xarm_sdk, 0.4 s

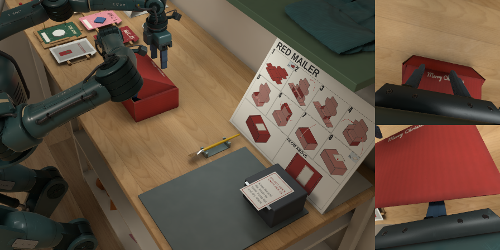R 441 -24 91, 16 17 -97, -4 -98 -17, 0. L 602 23 102, -1 -2 -100, -4 -100 2, 61. Base. Camera 16 -1075 965, 39 61 -68, 84 -54 0
right.set_servo_cartesian([441.1, -24.2, 91.3, -169.9, -8.5, -3.7])
right.set_gripper_position(0)
left.set_servo_cartesian([602.4, 22.9, 102.2, 178.8, 0.4, -2.4])
left.set_gripper_position(468)
base.move(0.0, 0.0, 0.0)

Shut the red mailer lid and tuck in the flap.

right.set_servo_cartesian([441.9, -24.7, 83.7, -170.1, -8.2, -3.8])
right.set_gripper_position(2)
left.set_servo_cartesian([573.1, 32.4, 138.4, 167.8, 0.7, -2.4])
left.set_gripper_position(20)
